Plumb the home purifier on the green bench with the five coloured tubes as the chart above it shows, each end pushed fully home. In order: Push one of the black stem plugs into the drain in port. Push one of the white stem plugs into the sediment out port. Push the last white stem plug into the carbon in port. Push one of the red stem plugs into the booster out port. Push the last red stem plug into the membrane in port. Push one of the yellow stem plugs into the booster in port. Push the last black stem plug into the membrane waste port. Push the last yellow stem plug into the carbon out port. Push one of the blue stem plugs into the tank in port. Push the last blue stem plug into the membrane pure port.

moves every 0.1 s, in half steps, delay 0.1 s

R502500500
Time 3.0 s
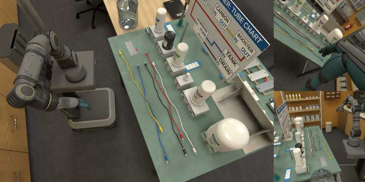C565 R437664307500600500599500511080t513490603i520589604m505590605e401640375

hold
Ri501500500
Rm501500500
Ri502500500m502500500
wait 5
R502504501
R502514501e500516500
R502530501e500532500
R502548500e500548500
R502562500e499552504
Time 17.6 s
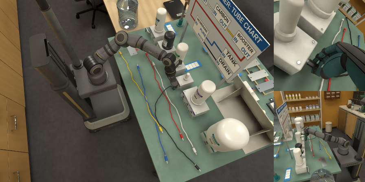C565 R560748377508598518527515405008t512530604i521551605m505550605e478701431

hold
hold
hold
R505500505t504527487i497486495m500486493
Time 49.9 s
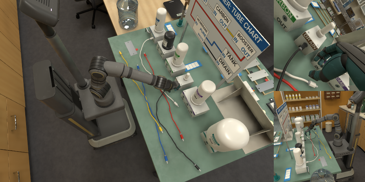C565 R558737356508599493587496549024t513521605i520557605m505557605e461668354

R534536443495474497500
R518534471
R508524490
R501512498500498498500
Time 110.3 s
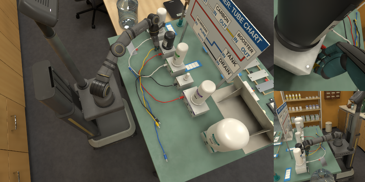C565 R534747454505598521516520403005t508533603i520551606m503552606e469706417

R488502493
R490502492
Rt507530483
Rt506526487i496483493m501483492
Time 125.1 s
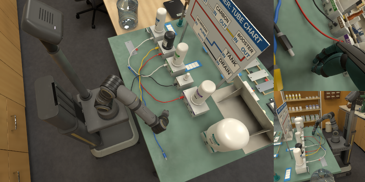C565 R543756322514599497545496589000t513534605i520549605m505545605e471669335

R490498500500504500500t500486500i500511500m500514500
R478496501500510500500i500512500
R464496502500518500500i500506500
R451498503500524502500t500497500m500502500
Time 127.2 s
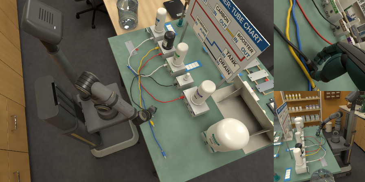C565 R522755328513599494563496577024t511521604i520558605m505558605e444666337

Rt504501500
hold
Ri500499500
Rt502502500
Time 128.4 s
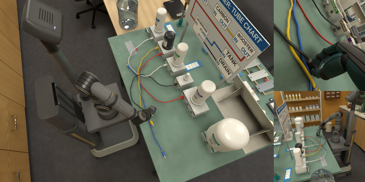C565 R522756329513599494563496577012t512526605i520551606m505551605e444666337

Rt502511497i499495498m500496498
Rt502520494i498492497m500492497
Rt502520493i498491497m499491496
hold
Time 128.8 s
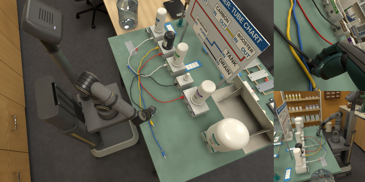C565 R522756328513599494563496577009t512529604i520550605m505551605e444666337

hold
hold
R507498496
R517496492500496500500
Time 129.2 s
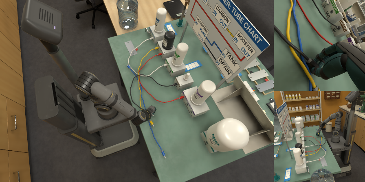C565 R522756328513599494563496577008t512529604i520550605m504549604e444666337

R531496485500494500500
R546496477500490500500
R559498470500488500500
R566500464500486500500
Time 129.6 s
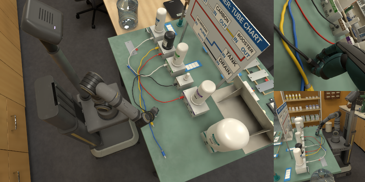C565 R529755325513599495560496580008t512529604i520550605m504549604e453665336

R566502464500486500500
R560502468500488500500
R546502477500490500500i498489496m501494497
R531502485t502513495i499492497m500495498
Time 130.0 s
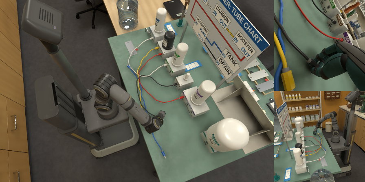C565 R539755320513599496553496585008t512529604i520550605m505549604e467667335

R517502492t501504498i500497499m500498499
R509500496t500499500i500501500m499500500
Rt500499500i499501500m500501500
Rt499499500i499502500m500502500
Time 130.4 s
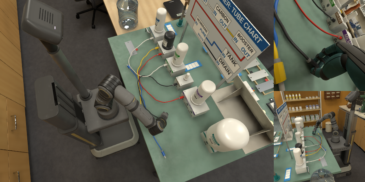C565 R541756319513599496552496585011t513527604i520552606m504550605e469668334

R500500500t499498500i500502500m500503500
Rt500494500i500505500m500506500
Rt500494500
Rm501504501
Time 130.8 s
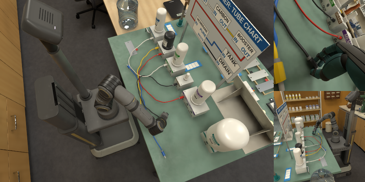C565 R541756319514599496552496585020t512523604i520557606m504555604e469668334

hold
hold
Rm500501500
hold
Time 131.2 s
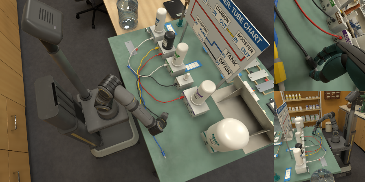C565 R541756319514599496552496585024t512521604i520558606m505557605e469668334

hold
R500498500500508500500
R498498500500518500500
R493498504500526500500
R487498507500528500500
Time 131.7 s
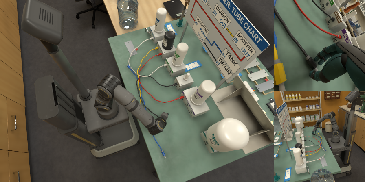C565 R541755319513599495557496582024t512521604i520558606m505558605e467667335

R484500512500520500500
R485500514
R488502511
R494502508
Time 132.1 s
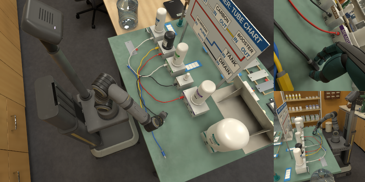C565 R538756320513599494566496575024t512521604i520558606m505558605e461666335

hold
hold
hold
Rt501502501i500497500m500497500
Rt501502500m500499500
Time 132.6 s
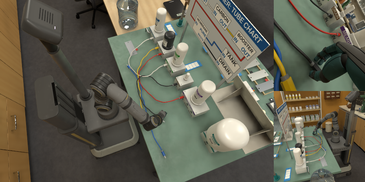C565 R537756321513599494566496575024t512521604i520557606m505557605e461666336

R500502500t501509498i500494498m500496498
Rt500503500i500498500m500499500
Rt501506499i500497499m500497499
Rt501510497i499495499m500495499
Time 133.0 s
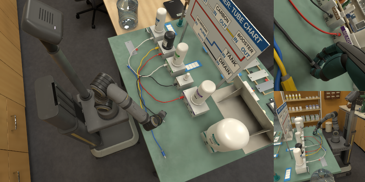C565 R537756321513599494566496575014t513526604i520553605m505554605e461666336

Rt502516494i499491497m500492497
Rt501514495
Rm500493498
Rt500507498i499494499m500496499
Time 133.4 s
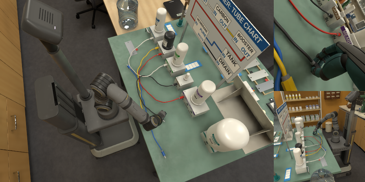C565 R537756321513599494566496575010t513529603i520551605m505552604e461666336

hold
Rt501508498
R502498500t501511497i499494498m500495498
R502488500t501512496
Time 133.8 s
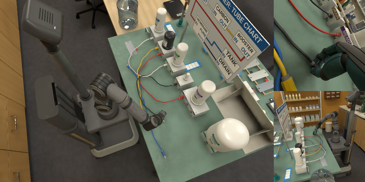C565 R537756321513599494566496575010t513528604i520551605m506552604e461666336

R502474500t501514495i499492497m499493497
R502450500498500500500
R504432499498496500500
R513434501495488503500m500494498
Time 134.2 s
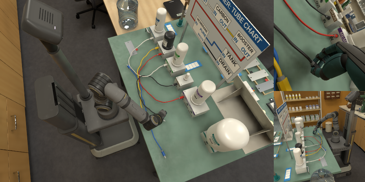C565 R537749321513599493565497576010t513529604i520551605m505551604e457666336

R523448501493476506500
R536470504488460509500
R546486506484448510500
R553496506480440511500
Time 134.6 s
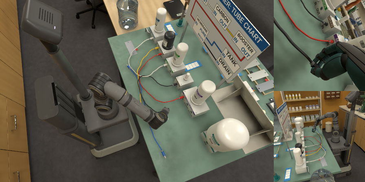C565 R542742321510599489549504587010t513529604i520551605m505551604e463666336

R557500505478436509500t502517494i498491497m499492497
R557502505477436505500t502519492i498490496m499491496
R557502505476434503500t503521492i498489496m499490496
R557502505476434502500i498488496m500491496
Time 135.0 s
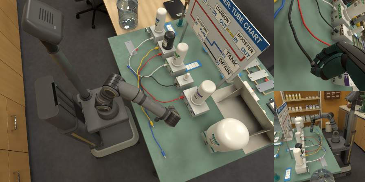C565 R552742322512597480514518597009t513529604i520551605m505550604e477671336

R557502505475434500500
R555506506477440497500t501521491
R551510507481448496500
R545520508485460495500t499514495i498491497m500495498
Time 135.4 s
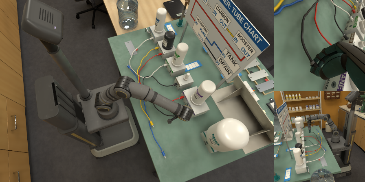C565 R561743323521594473479531593009t515529604i520551605m505550604e487677337

R539526509489472496500t499513495
R528526508
R517520504498494499500
R509512502
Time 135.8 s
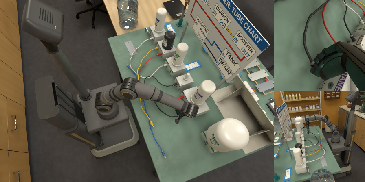C565 R567747324526592471468536588009t514529604i520551605m506550605e492680338

hold
hold
hold
R507498503500494500500
R516498507500490500500
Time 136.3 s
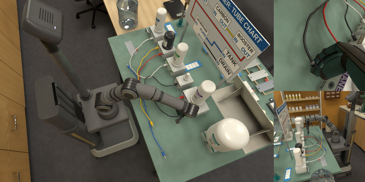C565 R567748324526592472468536588009t514529604i520551605m506550605e493681337

R533498511500486502500
R544500514500486502500
R547500516500488500500
R540500513
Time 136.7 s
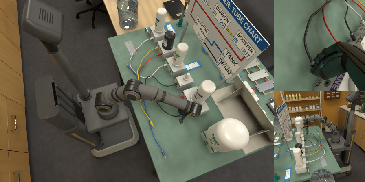C565 R573748326527593474461535585009t514529604i520551605m506550605e499686337

R531498511
R525498509500500500500
R520500506t498513495
R515500503
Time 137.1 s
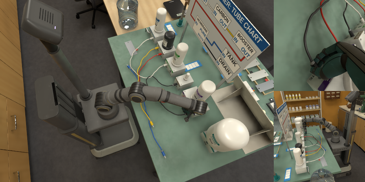C565 R578747328528593474460536584009t514529604i520551605m506550605e503691337

Rt498515494i499489496m499493497
Rt498518493m499492496
Rt499520492i498487495m499491495
hold
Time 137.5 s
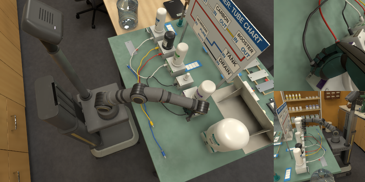C565 R579748328527593474460536584009t514529604i521551605m505550604e503692336

Ri497488495
Rt499523489i497486494m500489495
R504498501t501529485i497483492m499486493
R507498503t501530484i497482492
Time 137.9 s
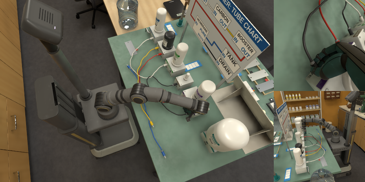C565 R579748328528593474460536584008t514530603i520551605m506550604e503692336

R509498502t501530484i496481492m499485492
R511500502
hold
R510500500t500529485i499479491
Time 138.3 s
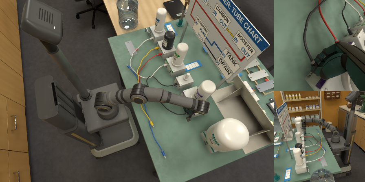C565 R579747328527593474459535584007t514531603i517552605m502550604e504693336

hold
Rt499528485i500478490
hold
R510500500
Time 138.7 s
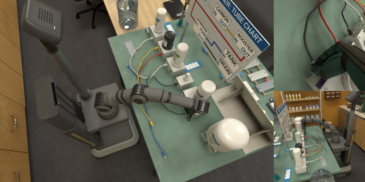C565 R580747328527593474459535584007t515531603i519552606m502550604e504693336

R510500498t497529484i495480491m502485492
R512500497
R514500497
R516500496
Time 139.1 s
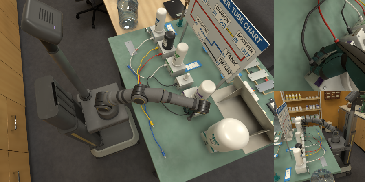C565 R580747328527593474460535584007t516530603i526550605m500549604e505694336

R518500498m504484492
R520500497t501531483i491483493m504486493
R516502498
R508502498
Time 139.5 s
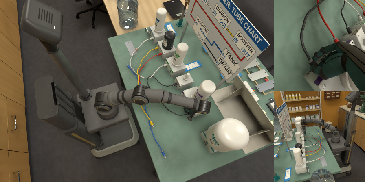C565 R581747329527593475460535584007t518532603i524553606m505552605e506696335

R498504500t499527484i494479491m498483491
R490504500
R488504501
R492502500
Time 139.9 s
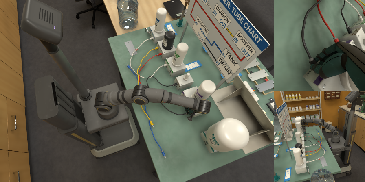C565 R581747329528593474460535584006t517533603i518554606m502551604e504693336

hold
Rt501528484m503486493
hold
hold
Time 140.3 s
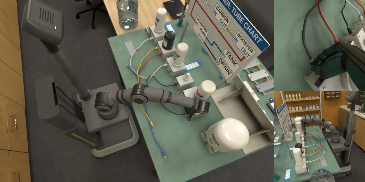C565 R580747329528592474460536584006t516533603i517553606m503550604e504693336

R498502500t500515493i500489496m500492497
R500502500t500501500i500501500m498499500
Rt500499500m498501500
Rt500499500i499502500m499502500
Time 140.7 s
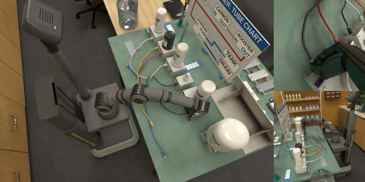C565 R580747329528592474460536584010t516530603i517554606m503551604e504693336

R498502499500506500500i499502500m499502500
R493502497500510500500t500499500i499503500m499503500
R489502496500514500500i500502500
R489502496500516500500t500499499m500501500
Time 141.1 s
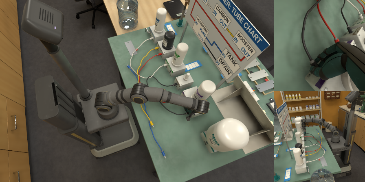C565 R579748328527592473464536586015t516528604i516557606m501554604e503691337

R491500496m500499500
Rm500498500
hold
Rt497497502i503496500m503500501
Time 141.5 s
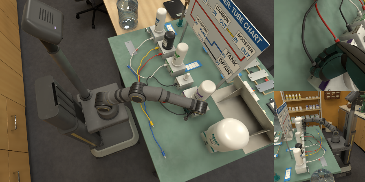C565 R578748328525592472468536588015t516528603i517557606m501553605e502690337

R500500500t497499502i503493499m504502501
Ri503493499
Rt499503500i501493499
Rt499504500i500499500
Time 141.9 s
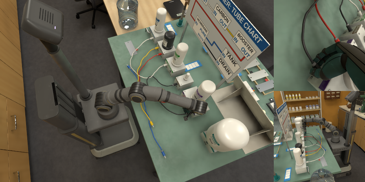C565 R578748328525592472468536588013t513527604i521551606m505555605e502690337

Rt499504500
Rt500503499i499497499m500498499
Rt501509497i499492498m500494498
Rt501511496i499491497m500493498
Rt501508497i499493498m500496499
Rt501510497i498493498
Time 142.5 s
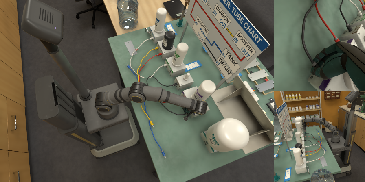C565 R578748328525592472468536588009t513529604i520550605m506552605e502690337

Rt501511496i498493497m500496498
Rt501512496i498492497m499495498
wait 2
R504498499t502518493i498489496m500492497
R506498499t503523490i498486495m500490496
R510498500t504526488i497484494m500488495
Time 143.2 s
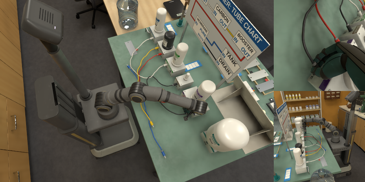C565 R578748328525593472468536588008t513530604i521550605m505552605e502690337

R510498500t504529485i496482492m499486493
Rt504531483i495481491m499484492
Ri496480491
hold
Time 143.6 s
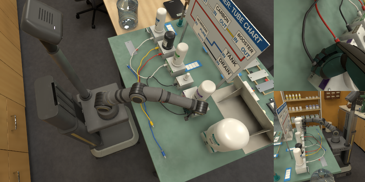C565 R579748328525593472468536588007t515531604i524549605m508552605e503691336

Rt503533482m496483492
hold
R506500501
R511502502
R515502505
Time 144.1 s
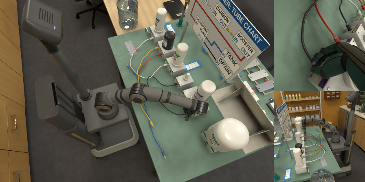C565 R579748328525593472468536588007t515531604i524549605m509552605e503691336

R520502506
R522500505
R522500505
R519500504
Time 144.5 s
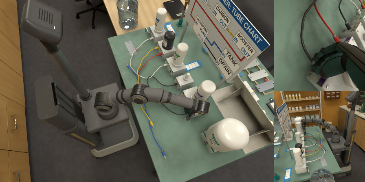C565 R581748328524593472468535588007t516532604i525550606m509553605e505694336

hold
R512502506
R499502504
R488502503
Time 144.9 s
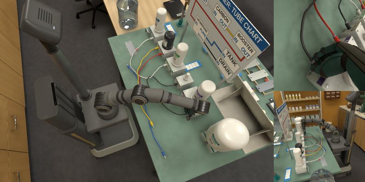C565 R581748328525593472468536588007t517532604i526551606m509553605e505694336

R486502501
Rt502533481i491479491m495481491
hold
hold
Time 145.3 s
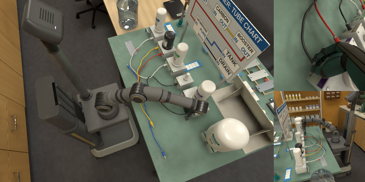C565 R580748328526592472468536588007t514530604i522549606m509551605e502691337

R496500499
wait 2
R498500500t503532483i494482492m495484492
R500500502t501517492i497492496m496492496
R502500501t500498499i498503499m499503499
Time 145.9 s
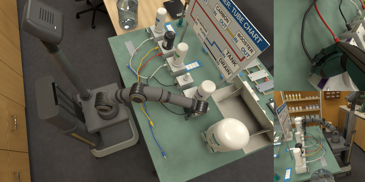C565 R579748328525592472468536588007t513530604i524548606m503551605e502691337

R502498501t500491500i498509500m502507500
R499490502t500491500i499509499m501507500
R491480504t499492501i499508500
R481462508500502500500t500497500i498503500m501501500
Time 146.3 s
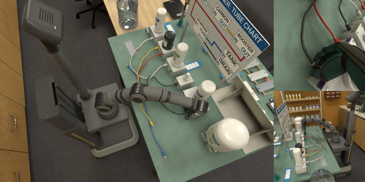C565 R579747329525592472468536588024t513521604i521558605m505558605e502690337

R471450509500504500500
R458450506504514501500t500501500i499499500
R448460498509526502500i500499500e451450509
R436476488513540503500
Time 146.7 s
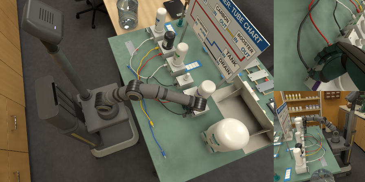C565 R573739330523593472474534590024t513521604i520558605m506558605e496683338

R425488478515552505500
R415496470519562504500
R410498467521566501500
R408498466522568499500
